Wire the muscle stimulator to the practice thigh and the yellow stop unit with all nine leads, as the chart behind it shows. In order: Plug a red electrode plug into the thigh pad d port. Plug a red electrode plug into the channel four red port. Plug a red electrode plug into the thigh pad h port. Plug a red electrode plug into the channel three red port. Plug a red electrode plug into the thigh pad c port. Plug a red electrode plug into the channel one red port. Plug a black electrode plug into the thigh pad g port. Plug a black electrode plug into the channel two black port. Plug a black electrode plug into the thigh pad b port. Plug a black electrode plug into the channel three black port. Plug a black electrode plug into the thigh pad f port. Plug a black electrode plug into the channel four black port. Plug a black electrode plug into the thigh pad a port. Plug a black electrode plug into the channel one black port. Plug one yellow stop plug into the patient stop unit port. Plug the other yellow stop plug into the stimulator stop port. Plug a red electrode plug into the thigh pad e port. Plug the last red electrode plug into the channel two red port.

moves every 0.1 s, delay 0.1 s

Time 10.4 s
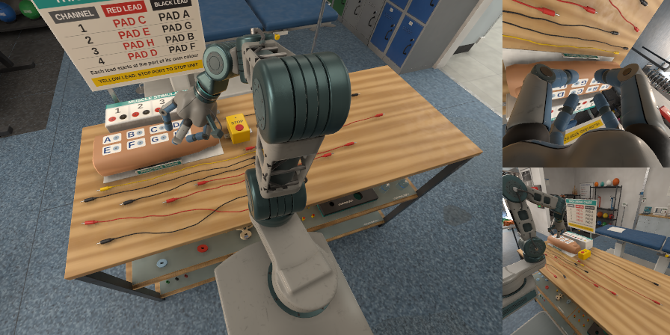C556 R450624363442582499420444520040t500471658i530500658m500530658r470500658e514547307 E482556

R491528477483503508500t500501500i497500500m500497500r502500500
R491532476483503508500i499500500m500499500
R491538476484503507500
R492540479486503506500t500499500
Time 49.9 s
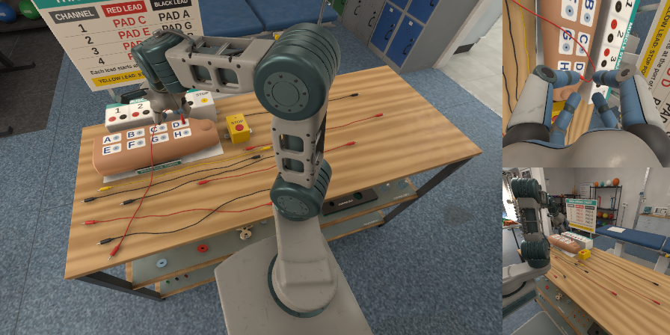C556 R438618383470585544529464589035t500473657i527500657m500527657r473500658e517548320 E482556

R489495473501481502500
R489497473501481502500
R488499474501482502500
R487502474501482502500
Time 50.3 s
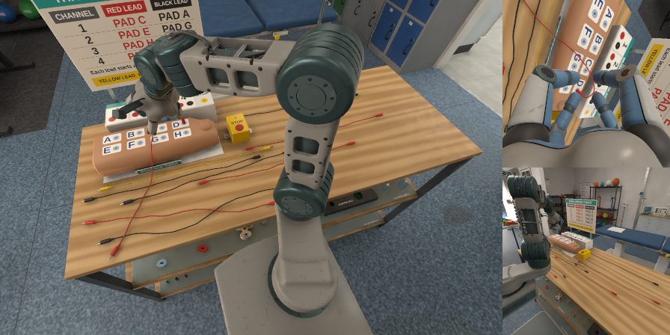C556 R433616371457583536504462592035t500473657i527500657m500527657r473500658e524547317 E482556

R486502475501481502500
R485504476500481501500
R485505476500481501500
R485506475500481502500
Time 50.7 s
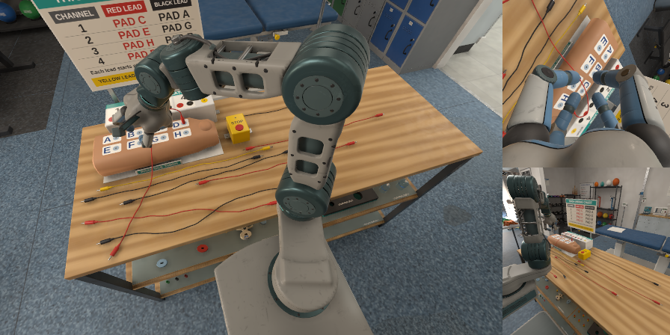C556 R426617360447581524479460589035t500473657i527500657m500527657r473500658e525547317 E482556

R487506474500482502500
R489508472500482501500
R489509471499481502500
R490510470499481502500
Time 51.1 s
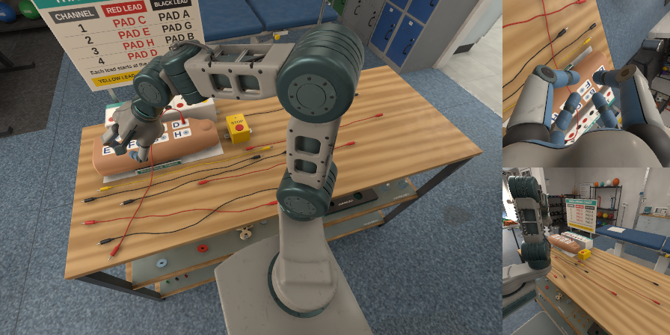C556 R420620346440580506454459579035t500473657i527500657m500527657r473500658e523547318 E482556

R491511471499481502500
R490511470498481503500
R489512472498482503500
R489513473498482504500
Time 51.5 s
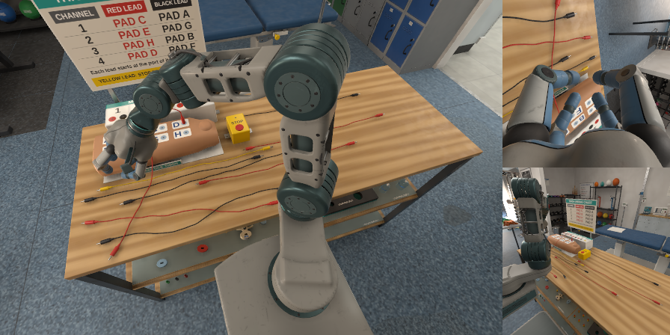C556 R415625333438577488435458564035t500473657i527500657m500527657r473500658e518548321 E482556

R488514473498482505500
R487516474498482505500e480511513
R487518475498482506500
R489521475497483507500
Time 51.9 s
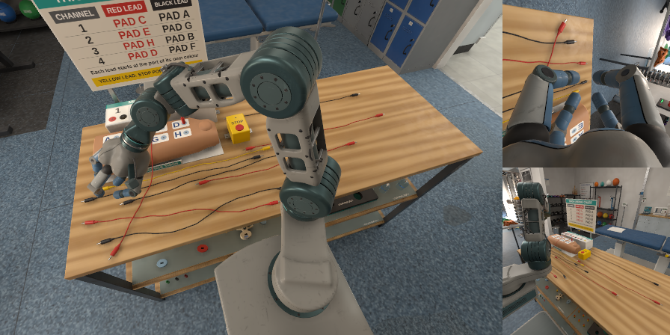C556 R410631322438573472425455548035t500473657i527500657m500527657r473500658e512551324 E482556

R488523475497483507500
R487529476498483507500
R488535478498484508500
R490542482498485507500
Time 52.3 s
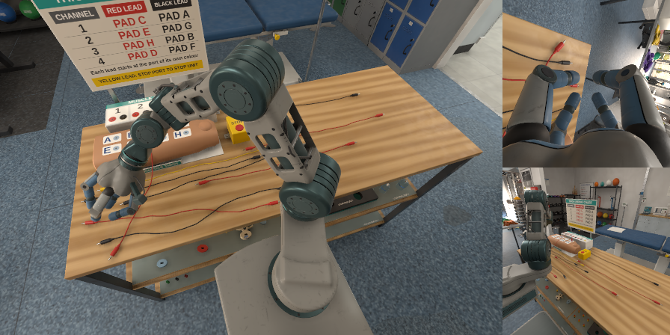C556 R405642311441566454420448529035t500473657i527500657m500527657r473500658e500558330 E482556

R492547487498487505500
R494543492498491503500
R496533496499494501500
R499518499
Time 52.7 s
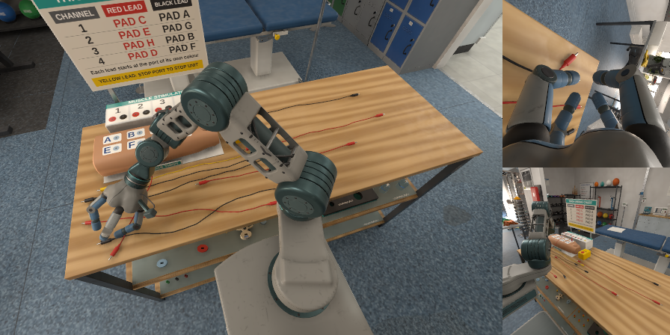C556 R402660306445561442419444517035t500473657i527500657m500527657r473500658e485571336 E482556

R500506500500499500500
hold
hold
R500502487500499500500
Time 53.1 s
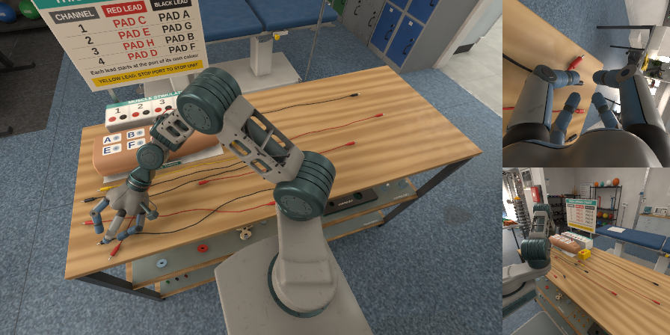C556 R402663305447561441419444516035t500473657i527500657m500527657r473500658e482575338 E482556

R501505475499498500500
R501508474500498500500
R501510483500499500500
R501511491
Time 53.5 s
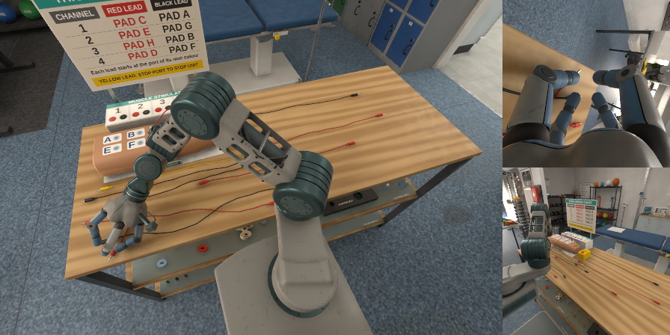C556 R402667296448560439419444514035t500473657i527500657m500527657r473500658e479575334 E482556

R500510497
R500508499
R500506500
R500506500
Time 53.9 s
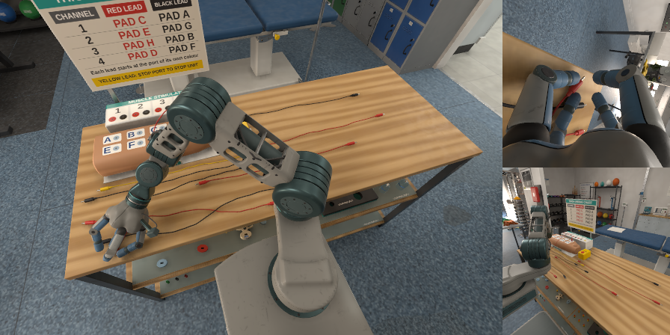C556 R402670295448560439419443514035t500474657i527500657m500527657r474500657e477577334 E482556

R500508500t500503501i496500501m500495500r504500501
R500510500i496500500r503500501
R499510500t500502501i495500500m500495500r502500501
R499509500t500496502i495500500m500495500r502500502
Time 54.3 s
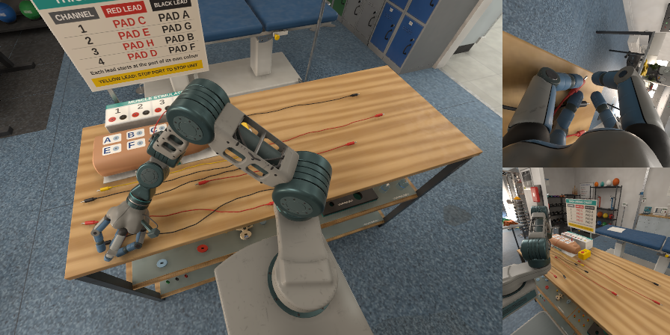C556 R402671295448560439419443514024t500481656i524500658m500523657r481500656e476578335 E482556

Ri495500500m500496500
Rt500498501i498500499m500498499r499500500
Rt500502500i495500497m500494497r503500498
Ri495500497r504500498
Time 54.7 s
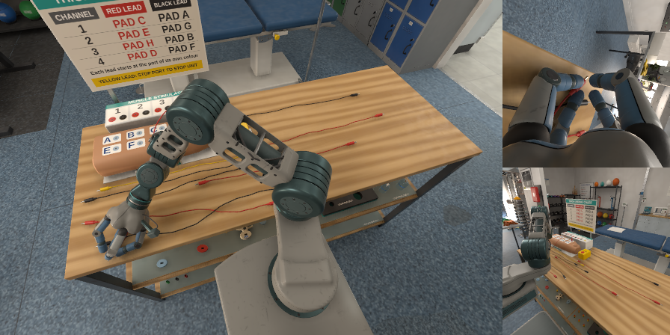C556 R401671295448560439419443514019t500481656i520500657m500519657r482500656e476579335 E482556

hold
Rr503500499
hold
Rr504500499
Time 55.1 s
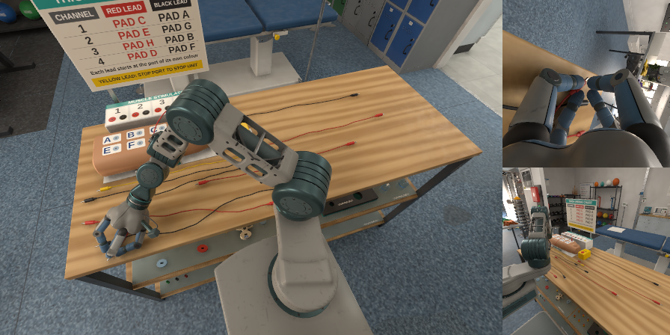C556 R401671295448560439419443514013t500482656i515500655m500515655r483500656e476579335 E482556

R500505500t500504499i495500498m500495498r508500497
R500501500t500505498i494500497m500493497r510500495
R500497500i494500497
R500492500
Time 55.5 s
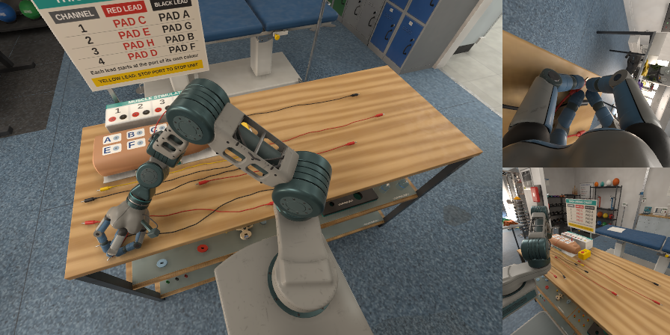C556 R402671295448560439418444514009t500482656i512500653m500511653r483500656e477578334 E482556

R500485500t500504499i499500500m500499500r507500497
R500482500t500501500i503500502m500503502r503500499
R500487500500499500500
R500494500m500503501
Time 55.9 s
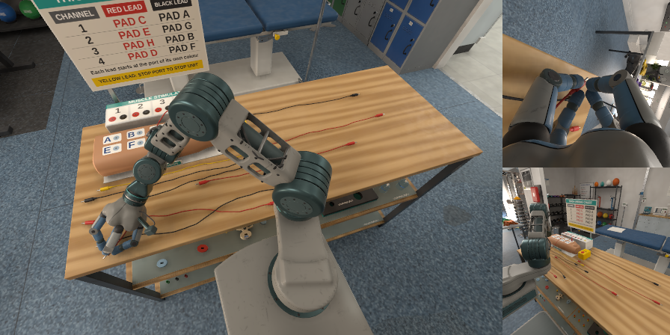C556 R402665295448560439419444514012t500482657i513500654m500512654r483500656e479575334 E482556

hold
hold
hold
R500483500502500502500
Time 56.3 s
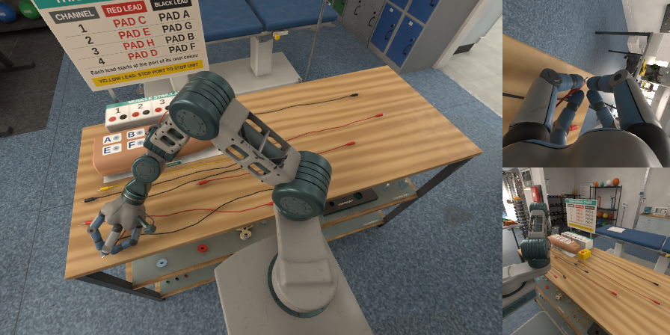C556 R402664295449560439418444513014t500481657i514500655m500514655r482500656e479574333 E482556

R501464501505501504500
R504454507509500505500t500503499m500499500r505500498
R505454516512499505500t500502499r504500498
R507459528515499505500t500503499
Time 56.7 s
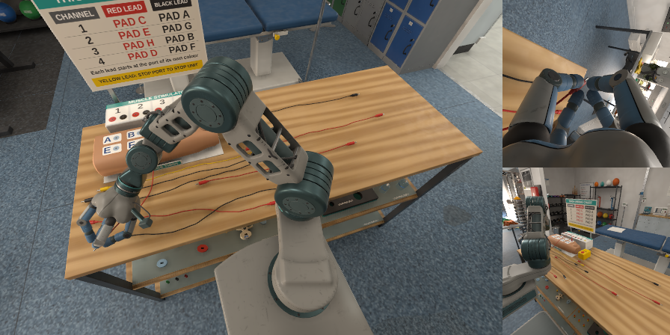C556 R403649298445563445422438508014t500481657i514500655m500514655r483500656e487565330 E482556

R510466536517498504500t500504498i499500499m500498499r506500497
R512473542518497503500i498500499m500497499r507500497
R512478545518497502500t500505497i496500498m500496498r508500496
R512482547518497501500t500506497i496500498m500496497r509500495
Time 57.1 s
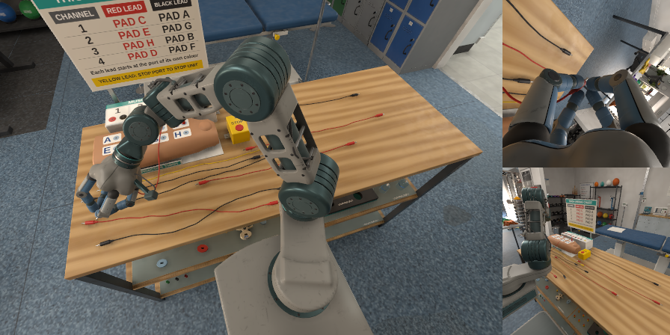C556 R407636314442571460426434489011t500482656i513500654m500512654r483500656e502556327 E482556

R512485548518497500500i495500498m500496497r511500495
R513488549519496499500
R513489550519496499500
R513490550519496499500
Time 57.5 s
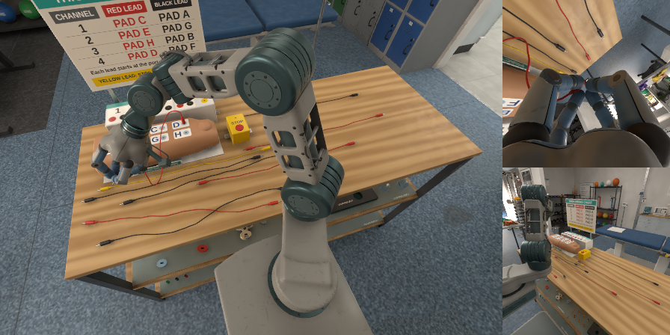C556 R413629335444580478427439467009t500482656i511500653m500510653r484500656e510553327 E482556

R513492550518496498500
R512493550518496498500
R513494551519496498500e507503504
R513494551519496497500
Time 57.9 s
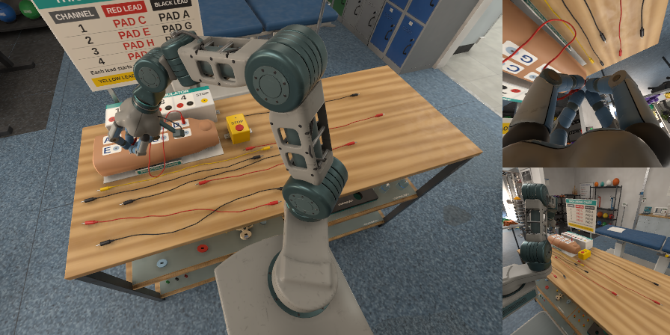C556 R419626360447585499429455446009t500482656i511500653m500510653r484500656e515552329 E482556

R513494550518496496500
R512496549518496496500
R512497549518496496500
R514497550518496495500
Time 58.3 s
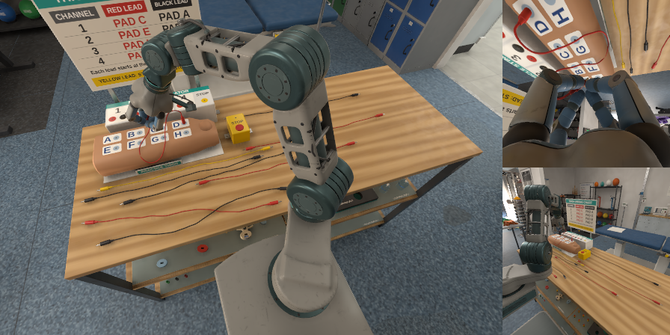C556 R425624379451586515431472433009t500482656i511500653m500510653r484500656e516553330 E482556

R512498549518496494500
R511501548518496494500
R511502546518496494500
R512505545517496493500
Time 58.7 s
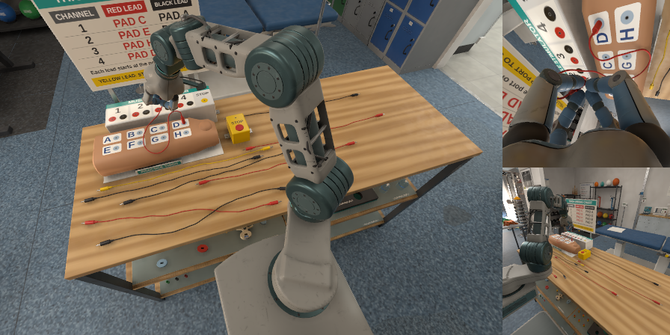C556 R431623403457583536435499424009t500482656i511500653m500510653r484500656e513555334 E482556

R510509542516496491500
R508518534514496491500
R505524524512497491500
R503524512508498493500
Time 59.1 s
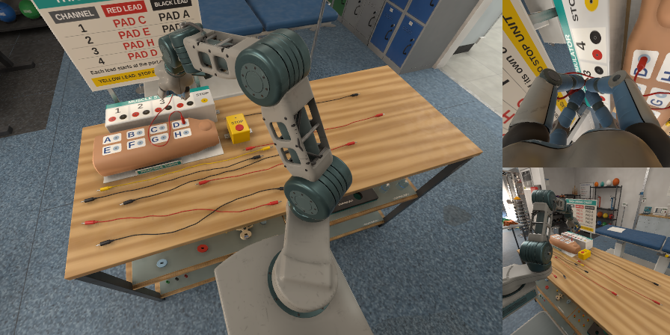C556 R435628417464579549441520422009t500482656i511500653m500510653r484500656e510557338 E482556

R499520503505499495500
R498513499t500505498i499500499m500499499r508500496
Rt500502499i503500501m500502501r504500498
Rt500501500i504500502m500503502r502500499
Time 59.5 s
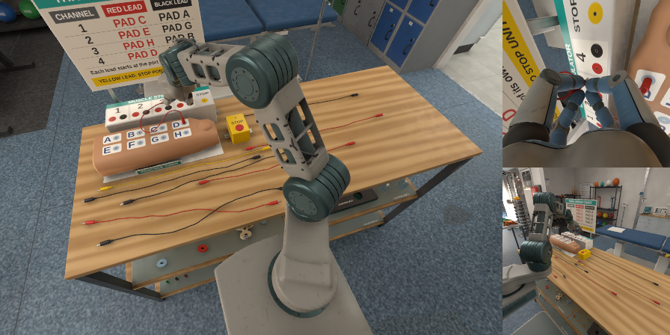C556 R435635419468578553443529423010t500482656i512500654m500511653r484500656e506560339 E482556

Rm500503502
hold
hold
R501506500501500499500
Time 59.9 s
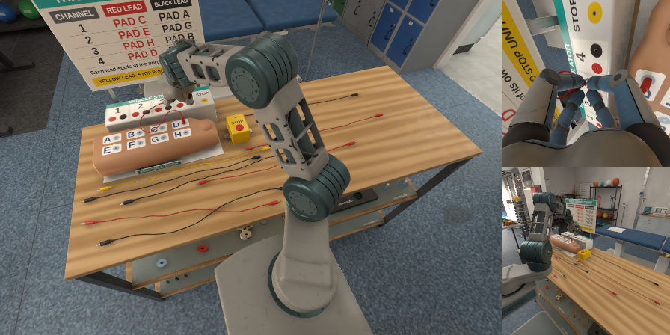C556 R435635419468578553443529423014t500481657i515500655m500514655r483500656e506560339 E482556

R502513500
R501516500501500498500
R502514501
R501511500501500499500
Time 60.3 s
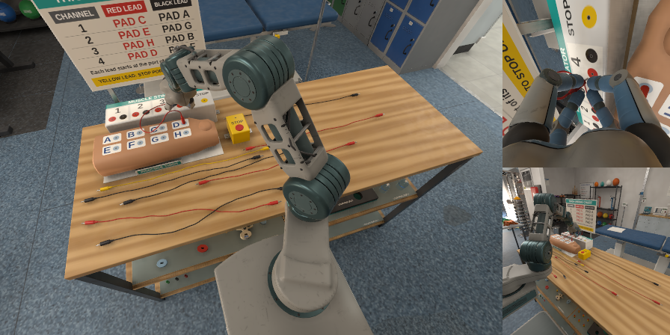C556 R435640419469578554444531423014t500481657i515500655m500514655r483500656e504561339 E482556

R500508500
R500504500
hold
hold
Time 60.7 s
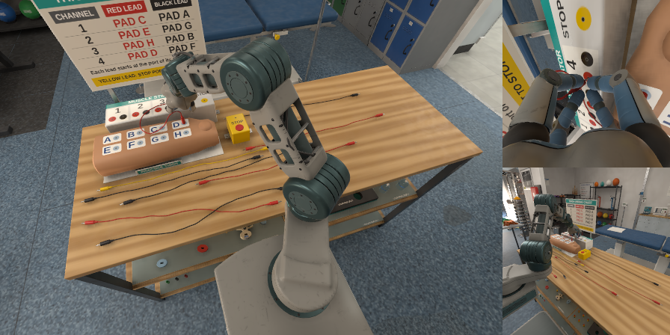C556 R436643420470578555444532424014t500481657i515500655m500514655r483500656e503562340 E482556

R500500500
Rt500504498i499500499m500499499r505500498
R499501500500500499500i498500499m500498499
R498501500500500498500
R498502500
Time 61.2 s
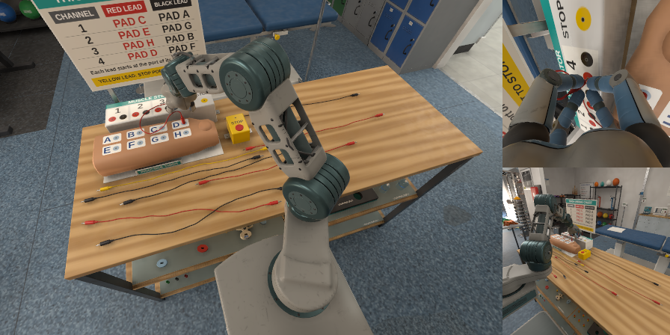C556 R435644420471579555445533423012t500482657i514500655m500513654r483500656e502562340 E482556

R498502501
hold
R498502501
R499502500
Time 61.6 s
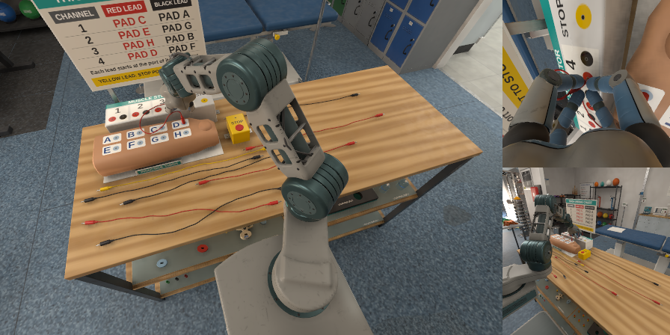C556 R435644420471579555445533424012t500482657i514500654m500512654r483500656e502563341 E482556

R500502500
hold
hold
hold
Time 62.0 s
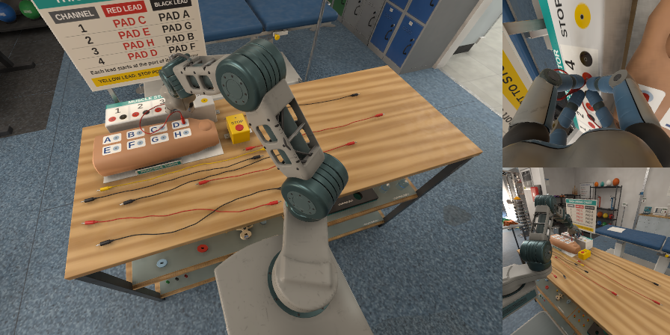C556 R434645420471579555445533424012t500482656i514500654m500512654r483500656e501563341 E482556

R501501500
R503502501
hold
Rm500499500r506500498
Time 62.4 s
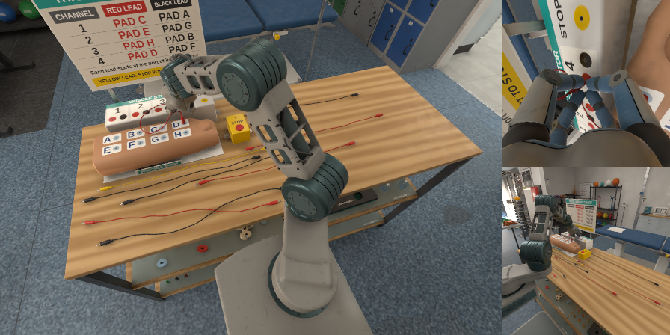C556 R435645420471579555445533424012t500482656i514500654m500512654r483500656e501563341 E482556

R498502500t500505498i498500499m500498499r507500497
R496502499t500506498i496500498m500496498r509500496
Rt500507497i495500497m500495497r510500495
R498501499t500507497i494500497m500494497r511500495
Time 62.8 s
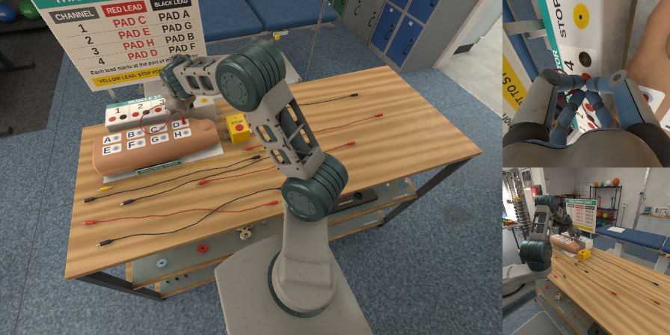C556 R434645420471579555444533424010t500482656i512500654m500511654r484500656e501563341 E482556

R499501499t500508496i493500497m500493497r513500494
Rm500494497r512500494
hold
R501501501
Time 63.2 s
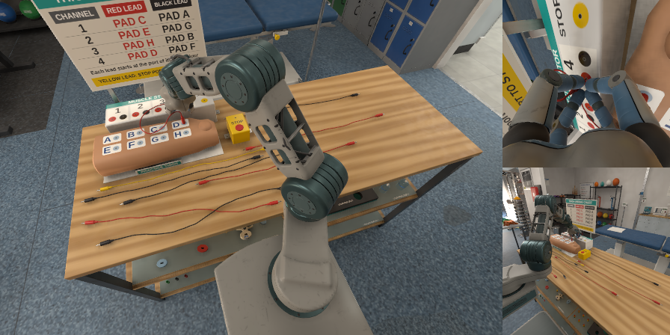C556 R434645420471579555444533424008t500483656i511500654m500510653r485500656e501563341 E482556

R503501502
R503501502
hold
R499502500
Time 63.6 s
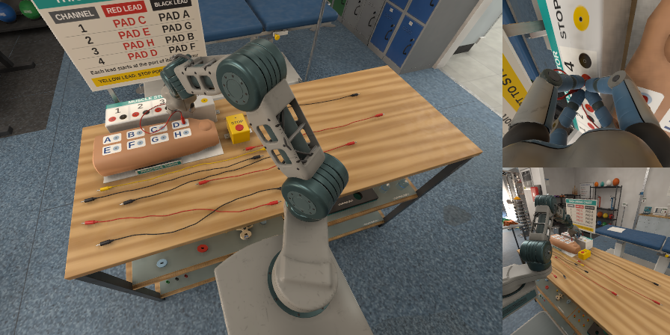C556 R435645420471579555445533424008t500483656i511500654m500510653r485500656e501563341 E482556

R497502499
R497502499
hold
hold
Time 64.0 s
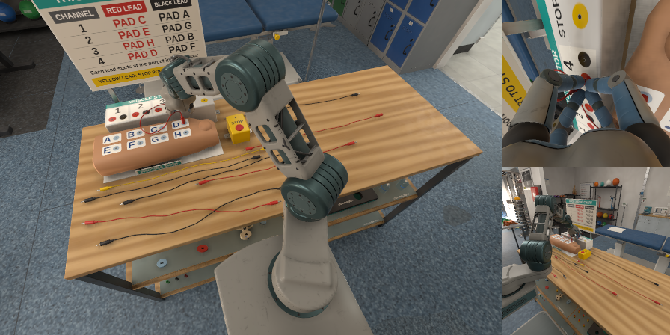C556 R434646420471579555444533424008t500483656i511500654m500510653r485500656e501563341 E482556

R500500500
R501500501
Rt500507497i496500498m500496498r510500495
Rt500504499i501500500m500501500r505500498
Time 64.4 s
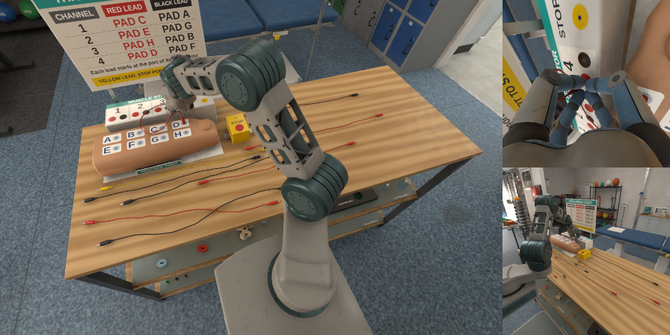C556 R435646420471579555445533424008t500483656i511500654m500510653r485500656e501563341 E482556

Rt500503499i502500501m500502501r503500499
hold
Rt500503499
Rt500500499i504500501m500504501r500500499
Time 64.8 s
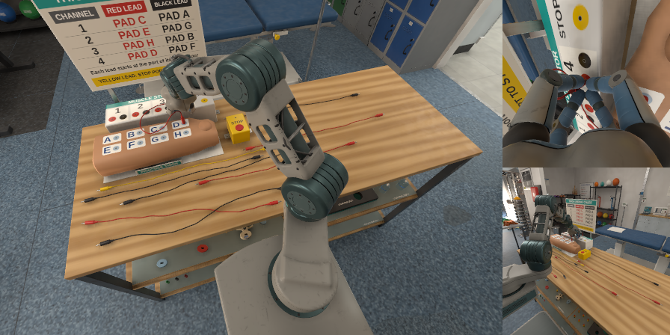C556 R435646420471579555445533424011t500482657i513500655m500512654r484500656e501563341 E482556

Rt500496500i509500502m500510502r494500500
Rt500494501i511500503m500512503r492500501
Rt500494501i508500502r492500501
Ri507500502r495500501
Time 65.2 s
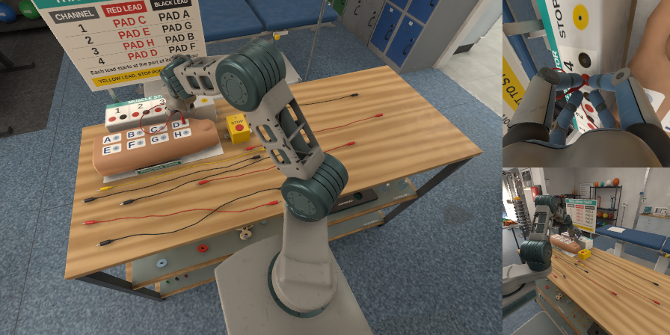C556 R435646420471579555445533424025t500478657i519500656m500521657r478500657e501563341 E482556

Rt500499500i507500502
R500500500i508500502
R500500500500500499500i509500503
R499499503498500495500i509500503
R499498505497500491500i509500503
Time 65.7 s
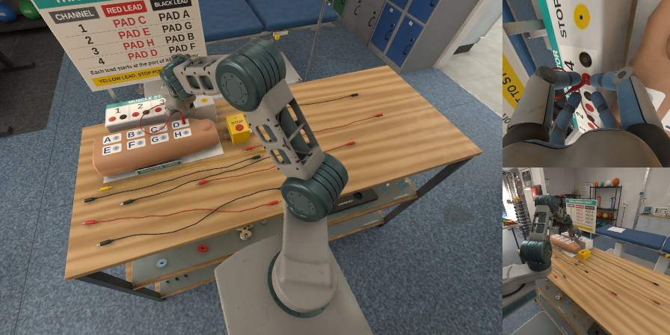C556 R435645420472579555445533424030t500475657i522500656m500524657r475500657e501563341 E482556

R498497507497500489500
R498497506497500490500
hold
Ri497500499
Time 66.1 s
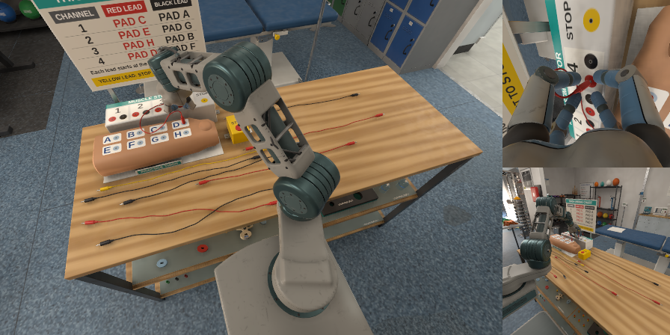C556 R434644422483584551450537422030t500475657i529500659m500524657r475500657e494565343 E482556

Ri495500499
hold
Rt500508500i490500499m500492500r508500500
Rt500502499i497500498m500498499r502500499
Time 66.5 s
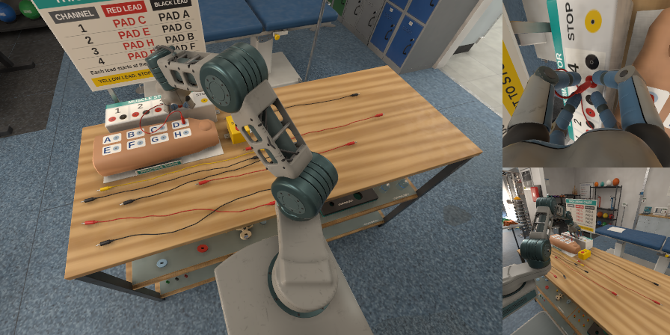C556 R434644423484585551450537422030t500475657i526500658m500524657r475500657e494566343 E482556

Rt500507497i489500495m500489495r510500495
Rt500505500i495500500m500495500r505500500
Rt500502501i498500501m500498501r502500501
Rt500496501i500500502m500500502r495500502
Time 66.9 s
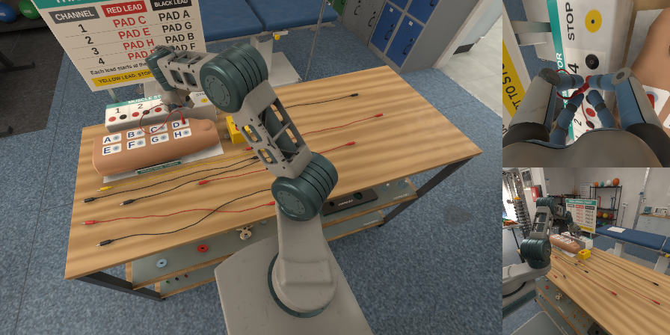C556 R434644423484585551450537422015t500482656i517500655m500516655r482500656e494566343 E482556

Ri497500501m500498501
hold
Rt500506498i495500497m500495497r508500497
Rt500501500i501500500m500501500r501500500
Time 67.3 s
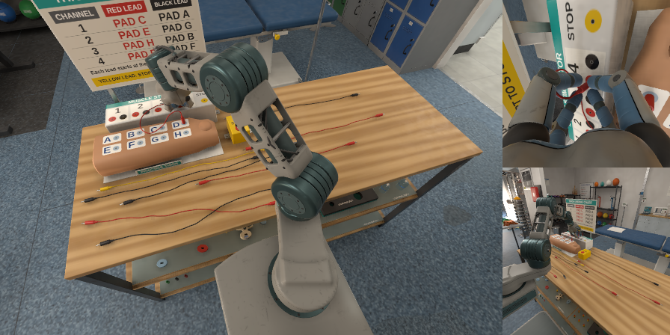C556 R434644422484585551450537422018t500478657i515500657m500515657r478500657e494566343 E482556

Rt500504501i500500501m500500501r504500501
Rt500501500i498500499m500498499r502500499
Rt500507496i488500494m500488494r512500494
Rt500510494i483500491m500483491r517500491
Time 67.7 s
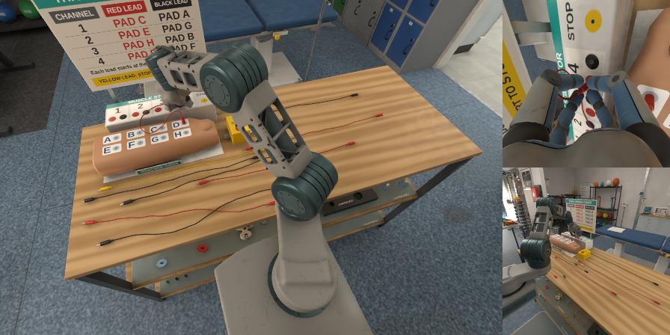C556 R434644423484585551450537422012t500482657i513500656m500513656r482500657e494566343 E482556

Ri486500493r514500493
Rt500509496i486500492m500485492r515500492
hold
R500500501
